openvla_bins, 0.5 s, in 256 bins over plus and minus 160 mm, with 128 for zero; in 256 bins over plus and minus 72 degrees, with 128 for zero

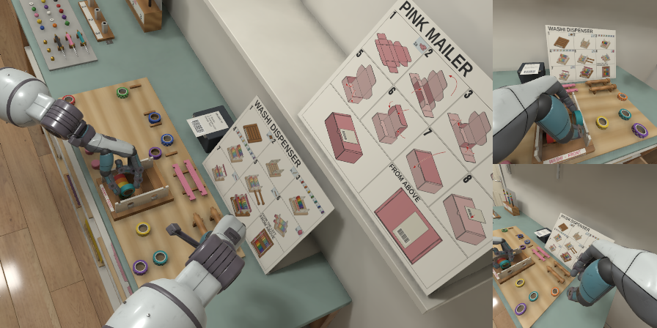R -84 186 1233, -39 39 84, 63 -56 55, 26, tips 21 35 153, 30 81 155, 6 81 155. L -336 60 1528, 14 92 37, -87 29 -40, 20, tips 22 -30 154, 23 -86 155, 9 -56 79. Base. Camera 1388, 16 -60 -79

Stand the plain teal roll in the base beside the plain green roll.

128 128 128 128 128 128 56 128 128 128 128 128 128 128 128 128 123 146 151 133 125 128 11 128 128 128 128 128 128 128 128 128 128 128 128
